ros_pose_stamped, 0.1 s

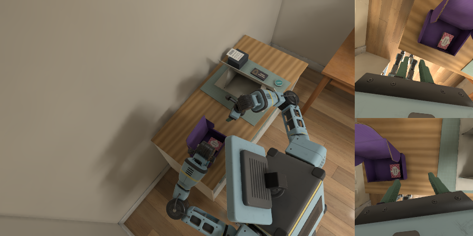R 479 -278 264, 34 7 -94, 19 -98 0, 74. L 417 40 269, 0 -1 -100, 18 -98 1, 28. Base. Camera 171 284 1562, 38 -24 -89, -76 -63 -16
right_pose: {position: {x: 0.4788, y: -0.2783, z: 0.2640}, orientation: {x: -0.980, y: -0.095, z: -0.173, w: 0.017}}
right_gripper: {position: 0.0735}
left_pose: {position: {x: 0.4171, y: 0.0396, z: 0.2693}, orientation: {x: 0.996, y: 0.090, z: 0.001, w: 0.003}}
left_gripper: {position: 0.0277}
base: {forward: 0.0000, left: 0.0000, turn_left: 0.000}

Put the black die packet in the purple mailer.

right_pose: {position: {x: 0.4787, y: -0.2786, z: 0.2642}, orientation: {x: -0.980, y: -0.095, z: -0.173, w: 0.017}}
left_pose: {position: {x: 0.4171, y: 0.0393, z: 0.2695}, orientation: {x: 0.996, y: 0.090, z: 0.002, w: 0.003}}
base: {forward: -0.0019, left: -0.0073, turn_left: 0.009}
